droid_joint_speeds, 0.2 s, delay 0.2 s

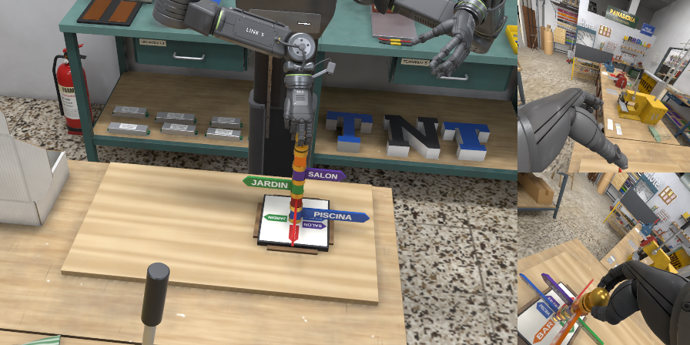R joints 100 9 -106 102 60 -73 95, 491 77 304, -4 1 -100, 99 13 -4, 26, tips 11 18 104, 19 57 105, 5 57 105, -8 36 47, -18 35 43. L joints 54 66 -16 103 89 -69 63, 545 301 571, 23 -80 -55, -96 -28 0, 81, tips 13 10 103, 18 -89 104, 3 -89 105, -11 -90 102, -24 -88 86. Torso joints 920. Base. Camera 1658 74 1154, -77 -6 -64, -11 99 3

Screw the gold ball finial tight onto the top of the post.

[0.00, 0.00, -0.02, -0.04, -0.04, 0.03, -0.01, 0.63, -0.006, -0.023, 0.003, 0.001, 0.016, 0.003, 0.000, 0.011, 0.003, 0.000, 0.000, 0.000, 0.000, 0.000, 0.000, 0.01, -0.01, -0.01, 0.00, -0.01, 0.00, 0.00, 0.00, 0.000, 0.000, 0.000, 0.000, 0.000, 0.000, 0.000, 0.000, 0.000, 0.000, 0.000, 0.000, 0.000, 0.000, 0.000, 0.000, 0.000, 0.000, 0.00]
